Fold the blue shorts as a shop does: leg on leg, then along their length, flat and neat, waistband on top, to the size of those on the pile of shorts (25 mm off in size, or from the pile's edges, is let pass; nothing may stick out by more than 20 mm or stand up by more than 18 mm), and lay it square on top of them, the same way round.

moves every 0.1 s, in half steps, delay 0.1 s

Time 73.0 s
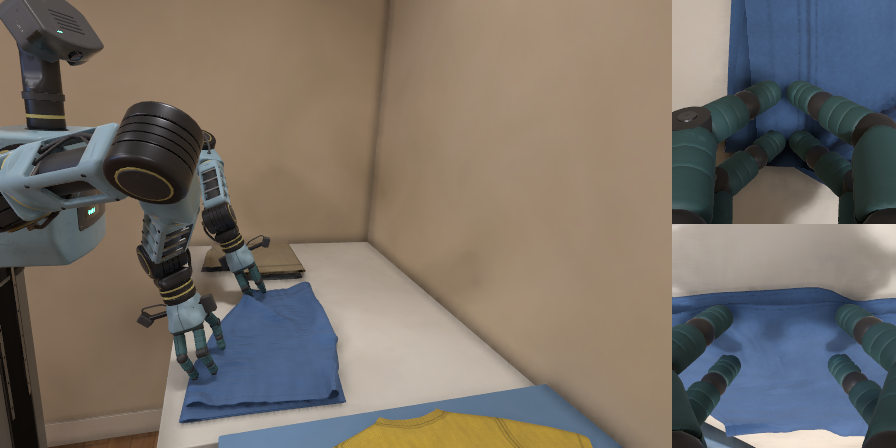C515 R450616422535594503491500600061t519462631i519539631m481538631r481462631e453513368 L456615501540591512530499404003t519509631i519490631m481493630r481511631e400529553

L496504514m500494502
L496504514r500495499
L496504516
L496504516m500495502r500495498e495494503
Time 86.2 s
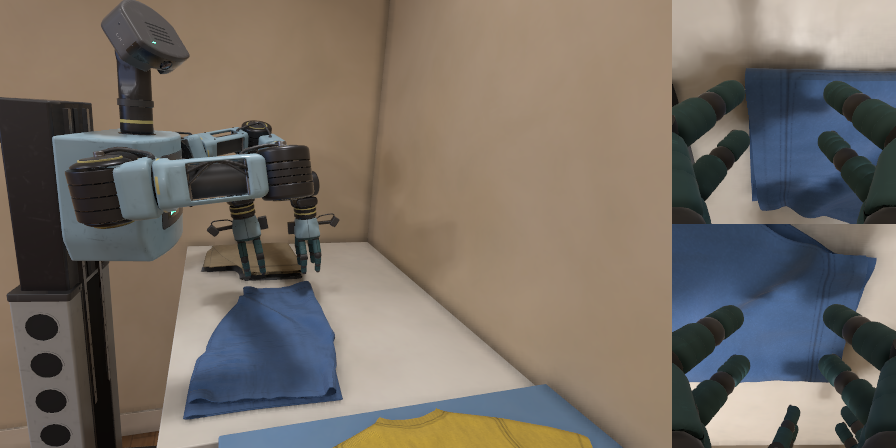C515 R457595492520598505472501596047t518468631i519532631m481532631r481468631e483524424 L490598512511599503525500403047t519532631i519469631m481468631r481532631e440520568

R495524536 L492528503499502508500
R495526532502502500500 L492528501497502508500
R496526528 L494528501
R498528526500502500500 L494530499497500506500
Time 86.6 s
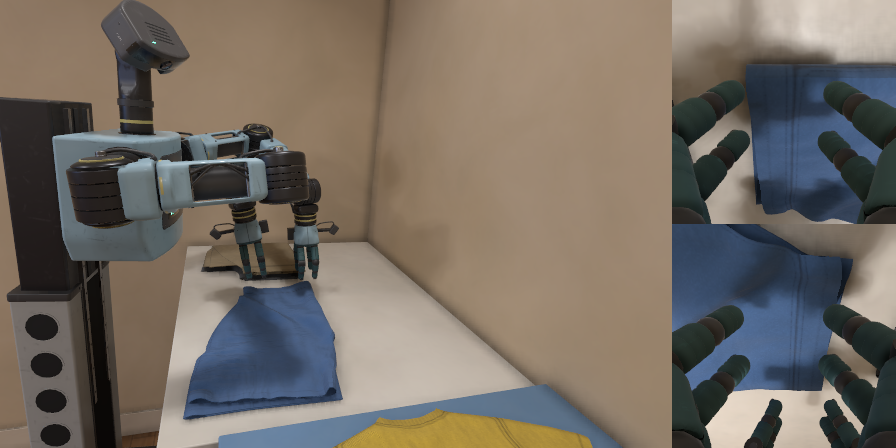C515 R456599499520598505473500596047t518468631i519532631m481532631r481468631e481527430 L488604513506600501524500403047t519532631i519469631m481468631r481532631e441522568

R499530522500502498500 L494528499497500504500
R499534518498502498500 L496528497497500504500
R500536516e486516524 L496526497
R500536514498502500500e489516521 L496524497498502502500
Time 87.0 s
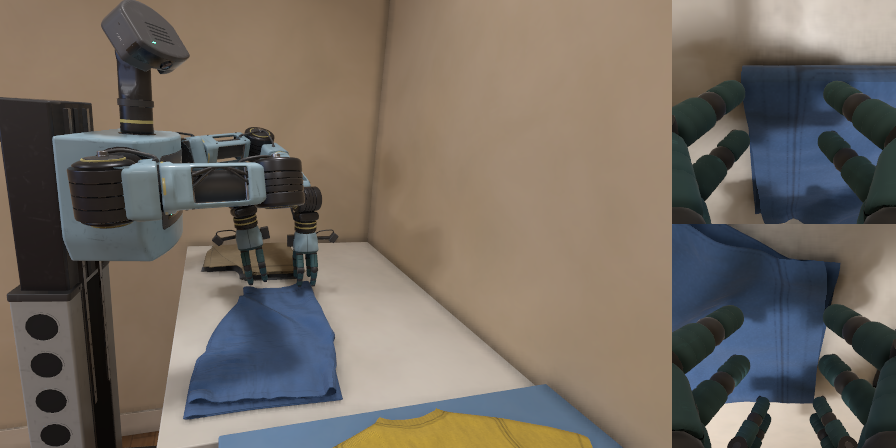C515 R456605503520598504474501597047t518468631i519532631m481532631r481468631e479531434 L488609513503600500524499403047t519532631i519469631m481468631r481532631e441525568

R501536510e490518515 L496524499497502504500
R501534506500504500500e492514511 L498520500
R499530504e492514511 L498518498498500502500
R500518502e495510507 L498512498
